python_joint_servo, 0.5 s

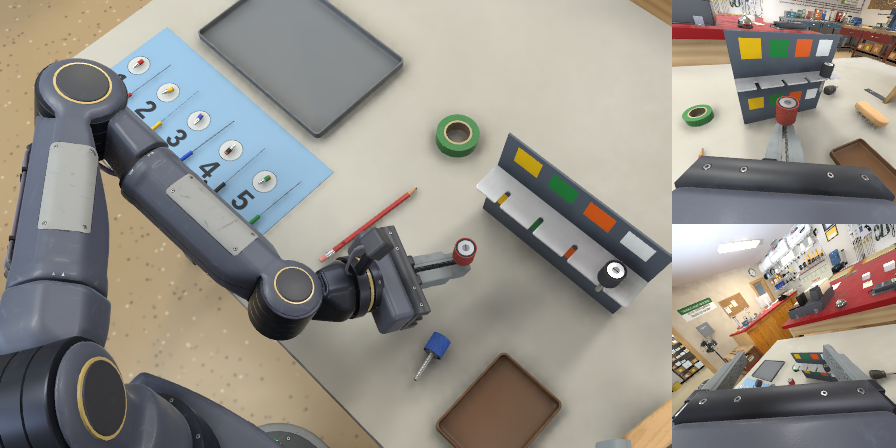R joints 35 -32 -2 143 81 65 81, 331 -194 1169, 81 59 -7, 51 -75 -42, 110. L joints 48 82 53 135 -3 -60 90, 466 47 857, 81 -44 -38, -48 -88 0, 5. Torso joints 494. Camera 174 -66 1623, 28 31 -91, 67 -74 -4
right.servo_j([0.604, -0.553, -0.029, 2.495, 1.418, 1.137, 1.421])
right.gripper.move(0.110)
left.servo_j([0.841, 1.438, 0.930, 2.348, -0.044, -1.042, 1.568])
left.gripper.move(0.005)
torso.move(0.494)

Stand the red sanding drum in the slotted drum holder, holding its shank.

right.servo_j([0.604, -0.552, -0.030, 2.495, 1.418, 1.139, 1.420])
left.servo_j([0.601, 1.561, 1.005, 2.187, 0.068, -1.305, 1.576])
left.gripper.move(0.000)
